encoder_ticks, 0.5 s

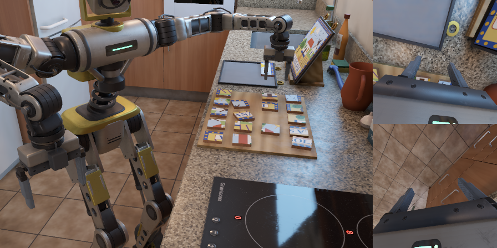R joints -33 118 22 101 111 -73 22, 410 -396 72, 0 0 -100, 0 100 0, 110. L joints 105 98 -99 91 -93 96 120, 314 577 58, 1 1 -100, 80 60 1, 67. Torso joints 400. Base. Camera 1072 -652 584, -63 62 -47, 69 72 1
1676,3393,2302,3202,3313,1218,2293,110,3245,3160,923,3080,994,3138,3412,67,400,0,0,2048

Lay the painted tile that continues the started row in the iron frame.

1677,3392,2302,3203,3313,1217,2293,110,3180,2930,915,2930,1049,3068,3487,67,400,0,0,2048
